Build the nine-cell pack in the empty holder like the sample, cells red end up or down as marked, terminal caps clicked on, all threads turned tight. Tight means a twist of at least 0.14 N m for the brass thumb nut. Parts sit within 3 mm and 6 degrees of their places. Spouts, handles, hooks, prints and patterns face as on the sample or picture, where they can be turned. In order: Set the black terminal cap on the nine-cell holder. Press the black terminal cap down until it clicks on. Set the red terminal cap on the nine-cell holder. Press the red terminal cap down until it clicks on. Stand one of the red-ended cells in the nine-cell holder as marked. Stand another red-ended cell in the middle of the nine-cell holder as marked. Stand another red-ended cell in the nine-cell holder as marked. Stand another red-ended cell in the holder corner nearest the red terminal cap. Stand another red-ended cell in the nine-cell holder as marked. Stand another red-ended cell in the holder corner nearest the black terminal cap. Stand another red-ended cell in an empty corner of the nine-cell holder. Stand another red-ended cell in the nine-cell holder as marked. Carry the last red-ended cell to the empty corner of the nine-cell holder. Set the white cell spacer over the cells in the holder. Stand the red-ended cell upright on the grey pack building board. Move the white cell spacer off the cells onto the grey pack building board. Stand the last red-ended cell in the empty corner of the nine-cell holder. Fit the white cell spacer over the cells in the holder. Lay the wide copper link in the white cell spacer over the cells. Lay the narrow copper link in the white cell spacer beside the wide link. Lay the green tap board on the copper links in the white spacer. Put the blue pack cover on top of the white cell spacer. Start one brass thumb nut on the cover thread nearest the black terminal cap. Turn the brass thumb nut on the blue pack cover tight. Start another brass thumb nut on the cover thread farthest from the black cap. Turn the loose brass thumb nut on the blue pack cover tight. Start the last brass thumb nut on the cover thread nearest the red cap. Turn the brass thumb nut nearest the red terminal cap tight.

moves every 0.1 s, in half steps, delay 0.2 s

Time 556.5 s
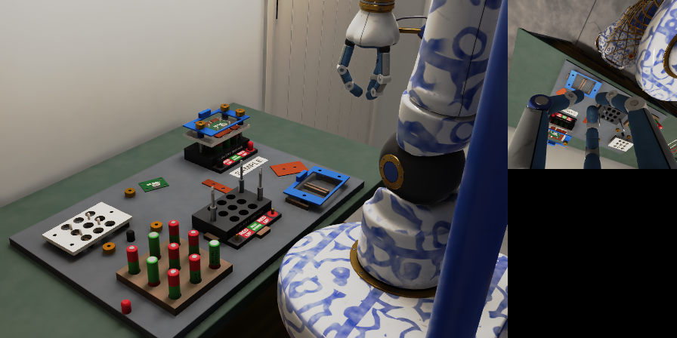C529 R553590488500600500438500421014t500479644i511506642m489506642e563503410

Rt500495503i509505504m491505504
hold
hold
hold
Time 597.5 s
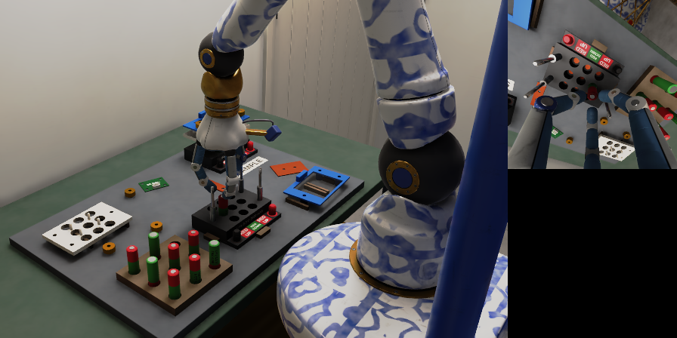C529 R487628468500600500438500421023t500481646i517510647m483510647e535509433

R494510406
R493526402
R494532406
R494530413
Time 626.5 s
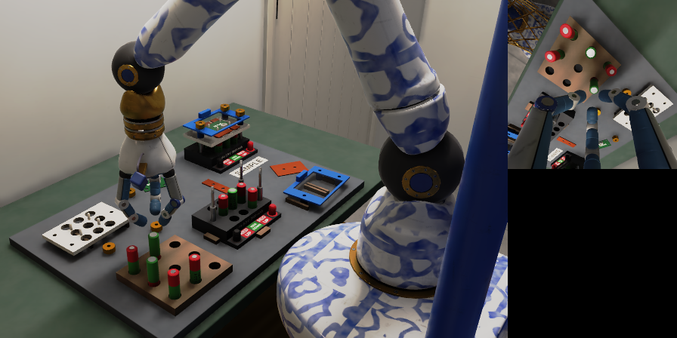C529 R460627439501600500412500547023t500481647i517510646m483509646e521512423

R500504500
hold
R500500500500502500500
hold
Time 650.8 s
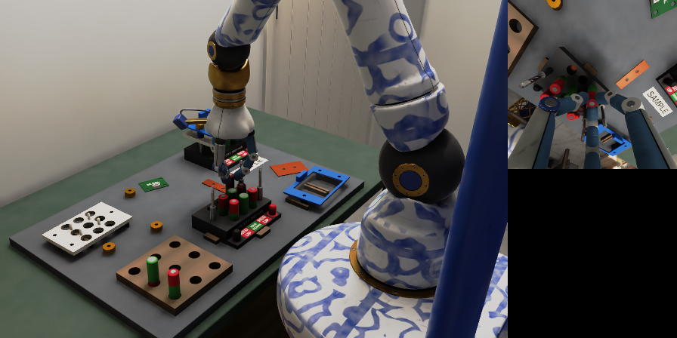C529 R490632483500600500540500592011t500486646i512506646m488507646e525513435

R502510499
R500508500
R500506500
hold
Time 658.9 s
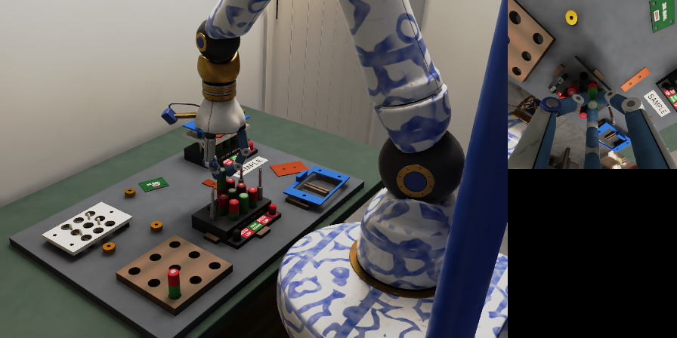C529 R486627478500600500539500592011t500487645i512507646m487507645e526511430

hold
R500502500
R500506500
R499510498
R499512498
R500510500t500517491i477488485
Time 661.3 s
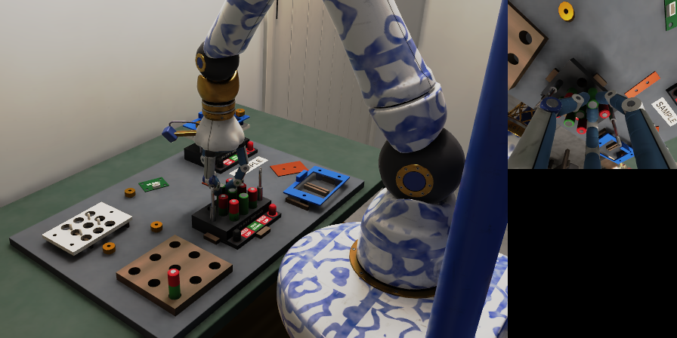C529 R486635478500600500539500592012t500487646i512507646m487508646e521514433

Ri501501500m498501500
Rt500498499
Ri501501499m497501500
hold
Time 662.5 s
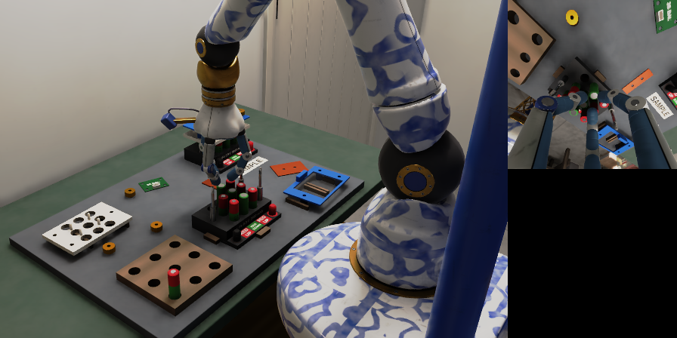C529 R486626477500600500539500592021t500483645i515509646m482510646e526511429

R474504395i501500500m500499500
R473514393500496500500m499500500
R473518393498496501500
R475520392498496501500
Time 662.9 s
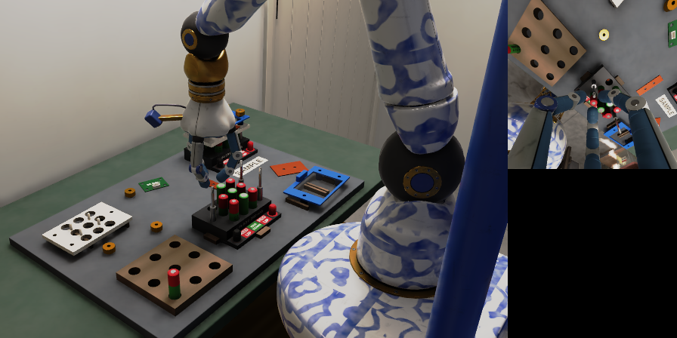C529 R481621459500600500536500593022t500481646i516510646m484510647e533507422

R476520394498496501500
R475518397498496501500
R475516404499496498500
R480514418
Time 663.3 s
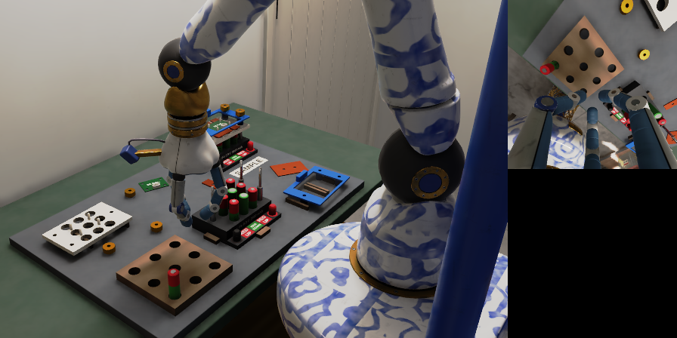C529 R475625432500600500533500594023t500481646i517510646m483510647e532507415

R487510444498498501500
R493504471
R496502483
R496502491
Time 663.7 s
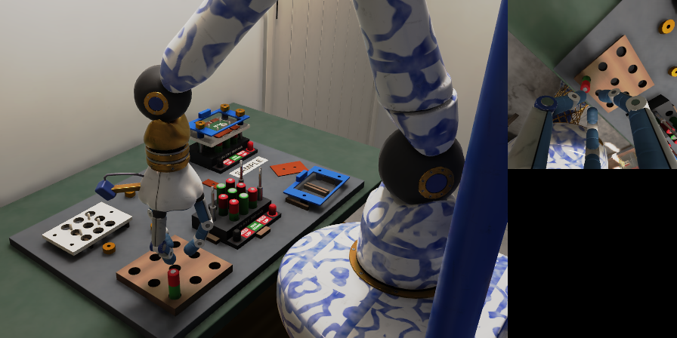C529 R471628417500600501532499595023t500481646i517509646m483510647e529508411

R498500494
hold
R500500500
hold
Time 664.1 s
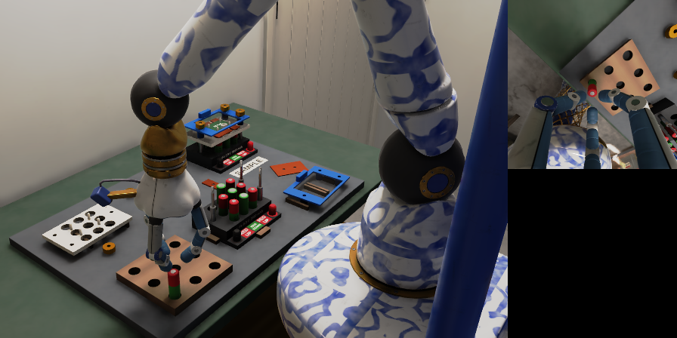C529 R470628415500600500531500595023t500481646i517509646m483510647e528508411

hold
hold
R500516500t500497500i502502500m498501500
R498532501
R498534501
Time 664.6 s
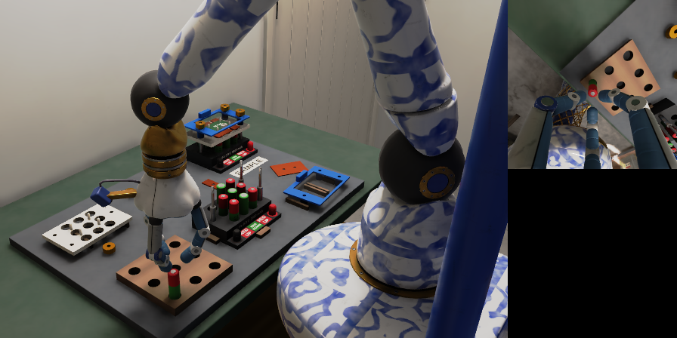C529 R470629415500600500531500595023t500481646i517510646m483510647e528508411

R501526502
R501514502
R500504500
hold
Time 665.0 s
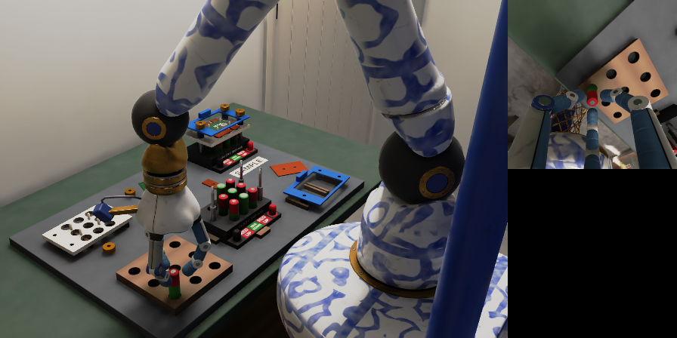C529 R470636415500600500531500595028t500478646i519511646m481511647e523511410

hold
Rt500502500i498499500m503499500
Rt500504500i496498500m504497500
Rm504497500
Rt500504500i496497500m505497500
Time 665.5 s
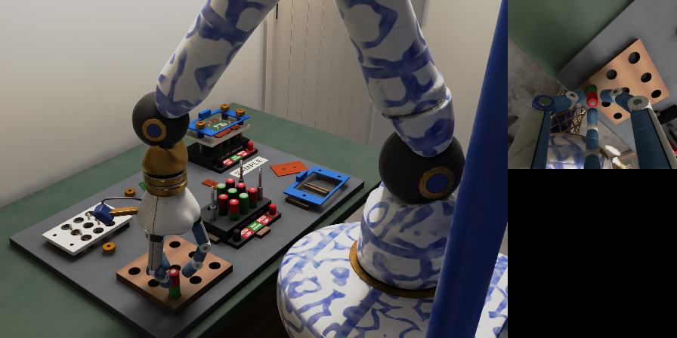C529 R470636415500600500531500595025t500480646i518511646m482510647e523511410

Rt500504500i496497500m505498500
Rt500504500i496497500
Rt500501499i497498498m504498498
Rt500510495i486492492m515491491
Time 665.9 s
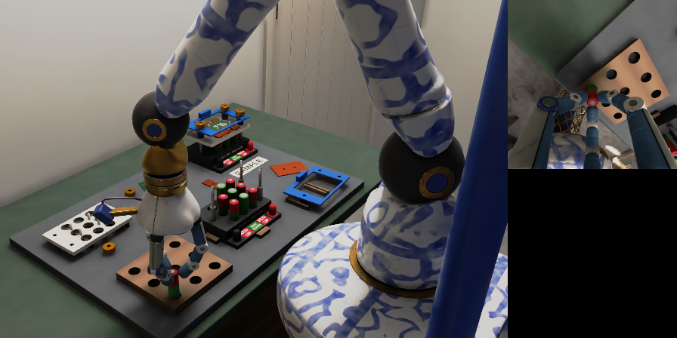C529 R470636415500600500531500595016t500484646i514508647m487508647e523511410

Rt500518489i476486483m524486482
R500494500t500520488i474486481m526485480
R500486500t500521488i474485480m526485480
R499468503t500521487i472485478m527484478
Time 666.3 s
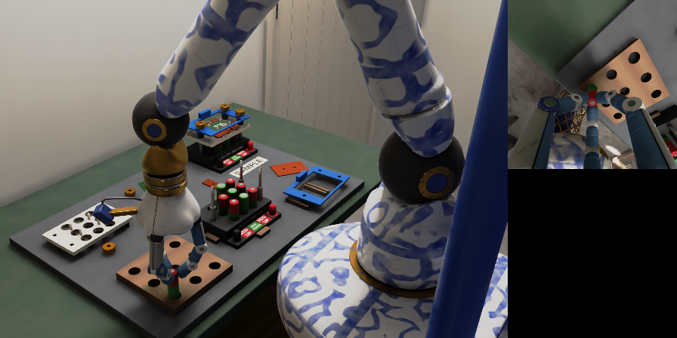C529 R470635415500600500531500595011t500486645i512507645m489506645e523511410

R501452509t500523486i471484477m529484477
R507434533
R512424562500502500500i471483476m529483476
R517434589500504500500
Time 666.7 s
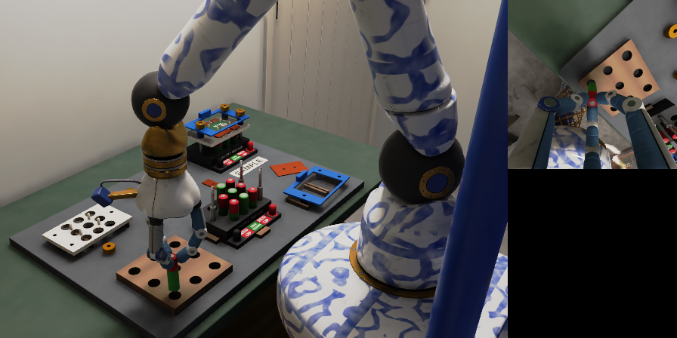C529 R470627416500600500531500595011t500486645i512507645m489506645e528509411

R521450606499504498500
R522458614501504497500
R523462616502506499500
R523462616
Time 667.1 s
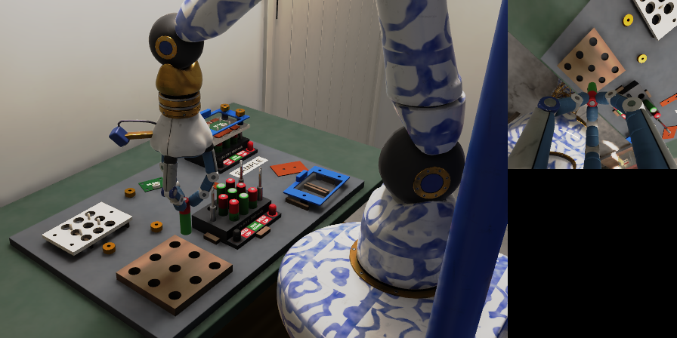C529 R474614437500600499534501594011t500486645i512507645m489506645e538505416

R522466614502504499500
R521492608502506499500
R517524596
R511564560502502499500
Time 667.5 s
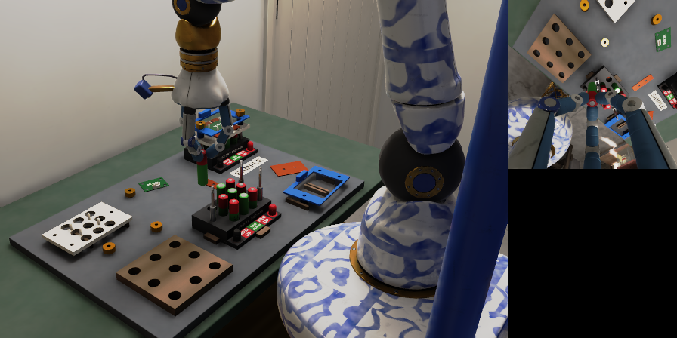C529 R480606462500600499537501593011t500486645i512507645m489506645e539505420

R504592521
R501578502
R502548499501500502500
R501524497
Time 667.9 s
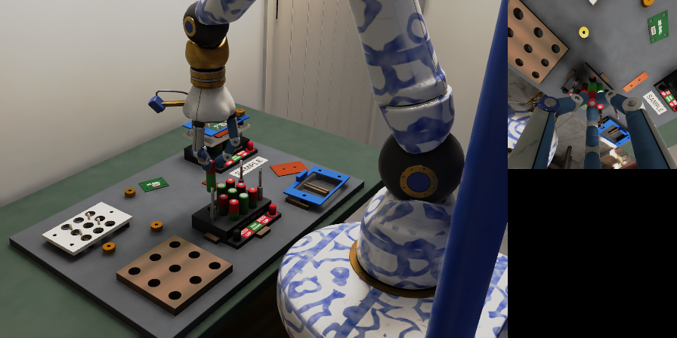C529 R482622473501600499539500592011t500486645i512507645m489506645e527510427

R499512498
R499508498
R500504500
hold
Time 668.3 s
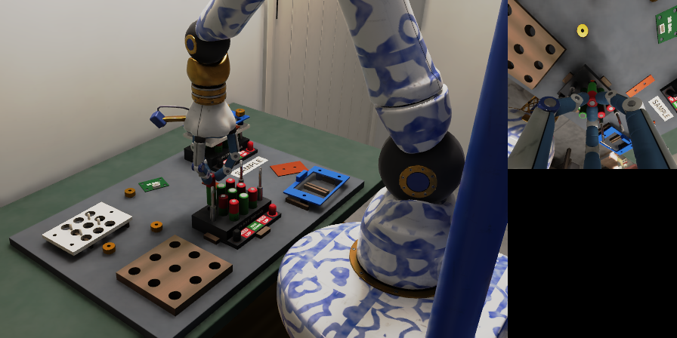C529 R482626473500600500539500592011t500486645i512507645m489506645e525511428

hold
R500502500
R500508500
R500510500
R500510500
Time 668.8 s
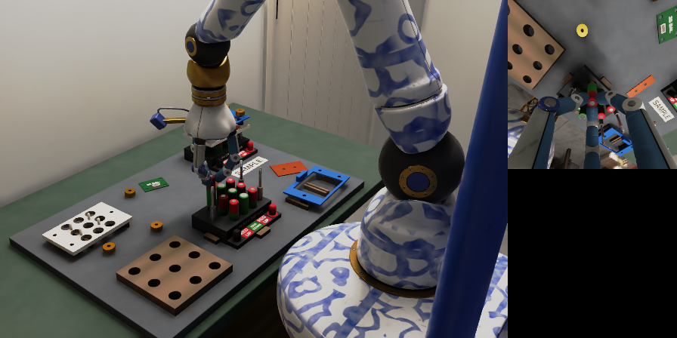C529 R482627473500600500539500592011t500486645i512507645m489506645e525511428

R500510500
R500510500
R501510502
R500512500
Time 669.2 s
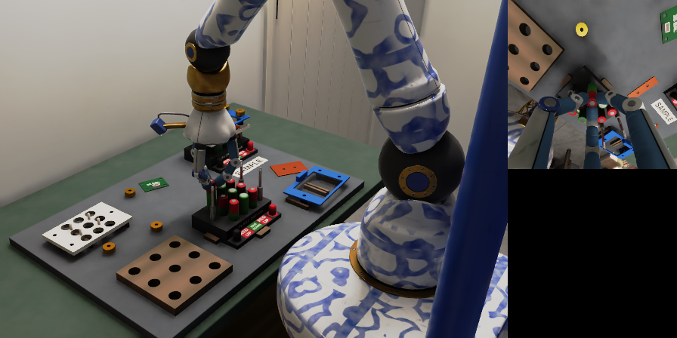C529 R482629473500600500539500592011t500486645i512507645m489506645e523512429

R500512500
R500510500
R500510500
R500510500
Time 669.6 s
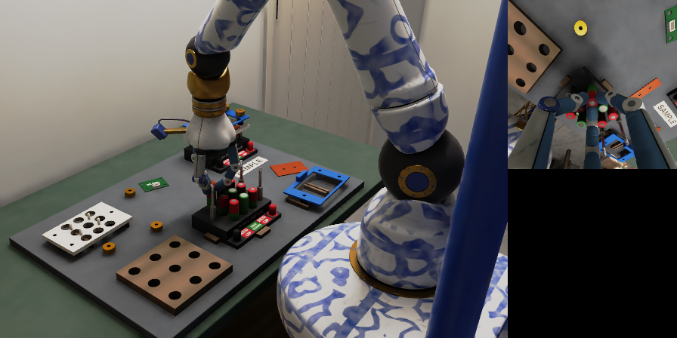C529 R482632473500600500539500592011t500486645i512507645m489506645e522513430

R500510500
R500510500
R500508500
R500504500
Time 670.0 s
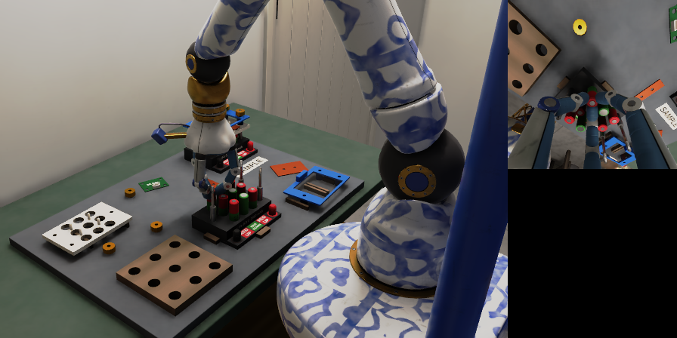C529 R482634473500600500539500592011t500486645i512507645m489506645e521514430

R500500500
Ri471482476
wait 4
Rt500519489i476485482m524486483
Rt500508496i490494494m510494494
Rt500499500i500500501m499500500
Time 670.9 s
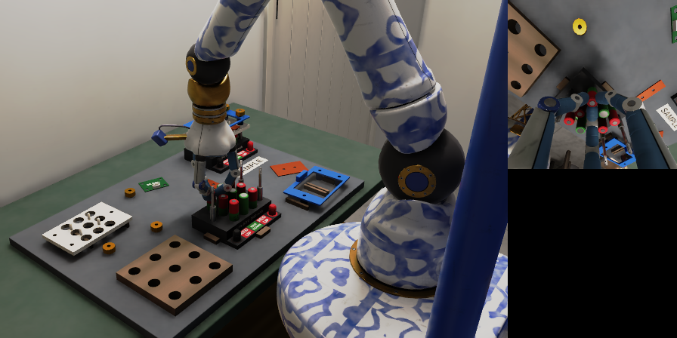C529 R482635473500600500539500592012t500485645i513507645m489506645e520514431

Rt500499500i501501500
Rt500498500i501501500m499501500
hold
R500498500
R500482500
R497464499500498500500i500500499
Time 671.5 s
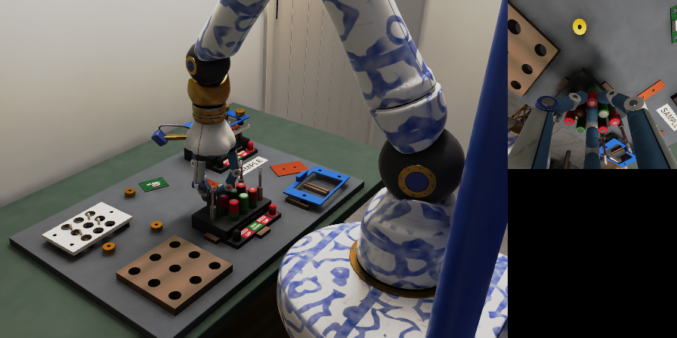C529 R482635473500600500539500592016t500483645i514508646m487507646e520514431

R484454494500478500500m500500499
R465454490500454500500
R445476486500430500500
R433502482500414500500
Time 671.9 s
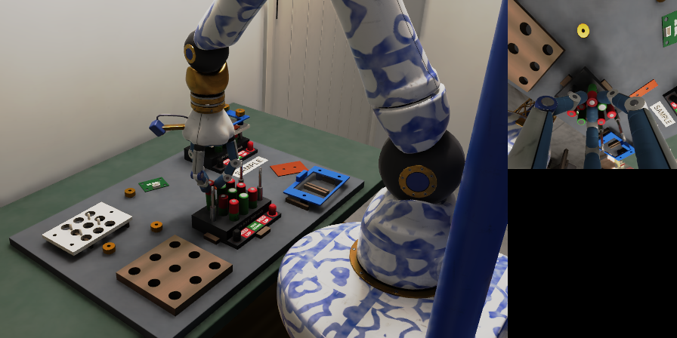C529 R480628472500600500532500595017t500483645i515508645m487508646e524512429

R428516480500408500500
R428516480498406501500
R429514479498406501500
R428516478499406503500
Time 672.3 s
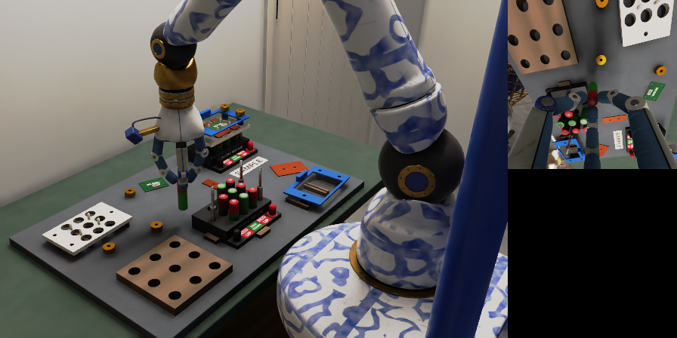C529 R467627468500600500473500596017t500483645i515508645m487508645e519514430

R428516478499406503500
R429514479501406502500
R428514480501406502500
R429516479498408501500
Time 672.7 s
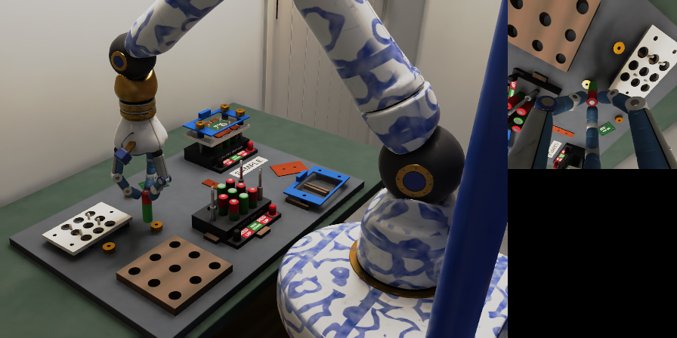C529 R451630464500600500416501554017t500483645i515508645m487508645e510521435

R433520482498414501500
R440520484499422503500i500500501m499500501
R459522489499446503500t500499501i501501501m497502501
R481522493501472502500i502501501
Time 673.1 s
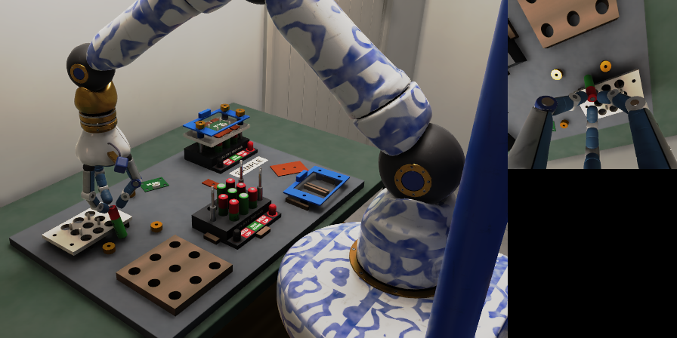C529 R435634459501600500401501488017t500483645i515508645m487508645e502530439

R493518497501488502500t500498501i502501501
R496510498m498501501
R497506499500498500500
hold
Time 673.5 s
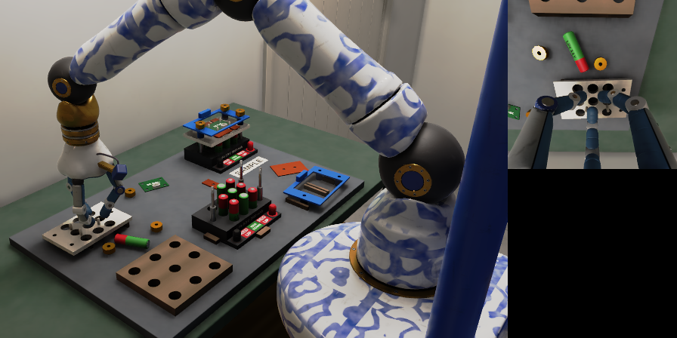C529 R429639457500600500408500461020t500482646i516509646m484509646e497535441

hold
hold
hold
Rt500493502i506504502m495503502
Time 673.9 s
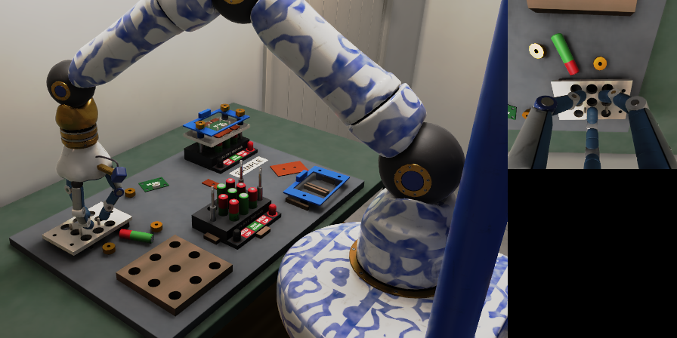C529 R429640457500600500408500460022t500481646i517509646m483510647e497536441

Rt500475506i522513505m479512505
Rt500457505i540523504m460523504
Rt500448499i547527499m453527499
Rt500462495i537521495m463521495
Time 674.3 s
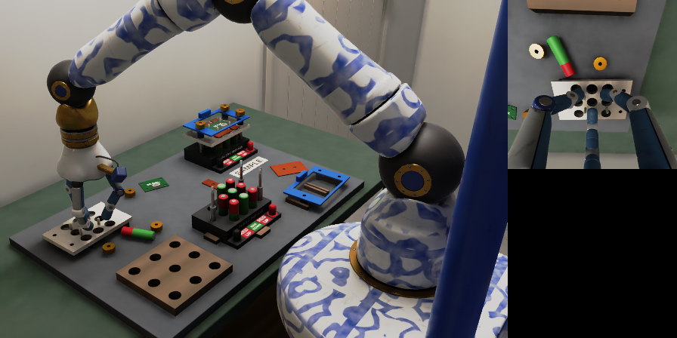C529 R429640457500600500408500460036t500473649i522513649m478513649e497535441

Rt500476494
Rt500489497
hold
hold
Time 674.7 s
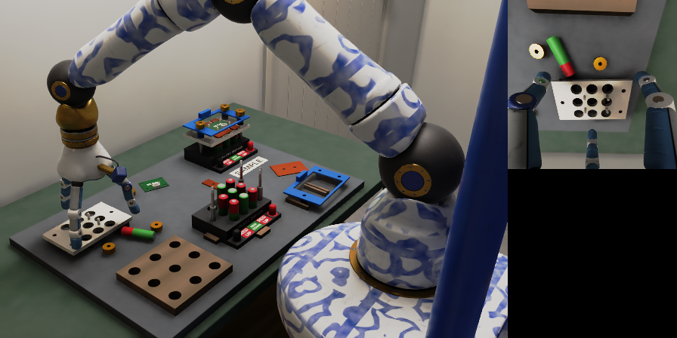C529 R429640457500600500408500460141t500422648i568539648m432539648e497535441

Rt500501500
R500506500t500507500i496498500m504498500
R503522501500498500500
R503534501500496500500i496498500
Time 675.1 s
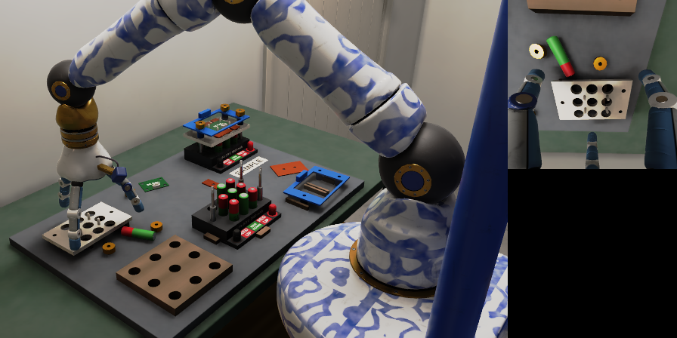C529 R429640457500600500408500460142t500417647i571541647m429540647e497535441

R502532499t500502501i497498501m503499501
R502522499t500510503i487492504m513493504
R500510500t500501500i499500500m500500499
Rt500506501i491495502m509495502
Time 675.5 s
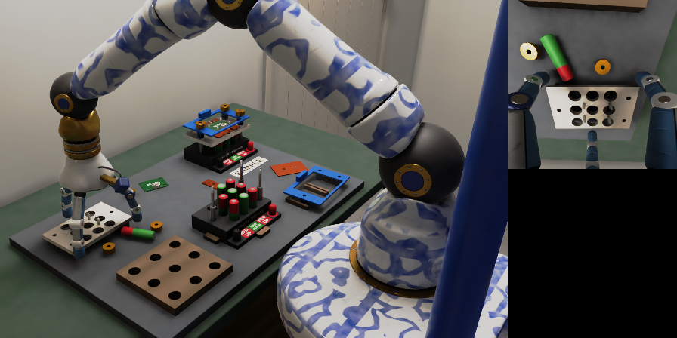C529 R429645457500600500409500459137t500423647i566538647m434538647e495538442

Rt500495498i506504497m494503497
hold
Rt500500499i503501498m498501498
Rt500506499i498499499m502499499
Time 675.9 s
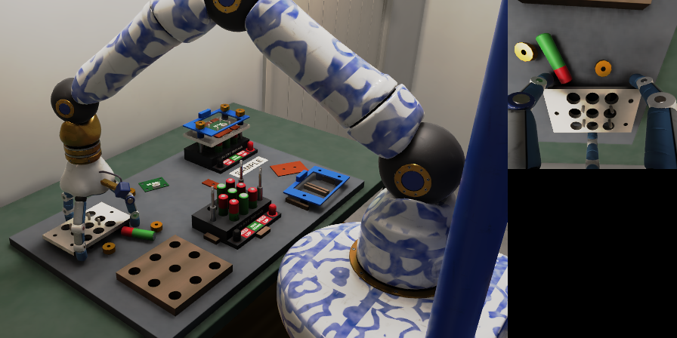C529 R429647457500600500409500459124t500428648i560534649m440535649e495539442

Rt500507500
Rt500505500i496498500m504498500
Ri496498500m504498500
Rt500501500i496498500m504498500
